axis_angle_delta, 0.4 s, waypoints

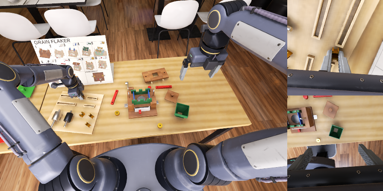R 365 -255 332, 0 0 -100, 0 -100 0, 110. L 522 330 28, -1 0 -100, 100 6 -1, 15. Base. Camera 42 -7 734, 53 -6 -84, -11 -99 0

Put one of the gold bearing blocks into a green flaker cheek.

right position: 0.0 0.0 0.0; rotation: 0.51 0.86 0.00 0.1
left position: -0.1 -0.6 3.1; gripper: 0.0
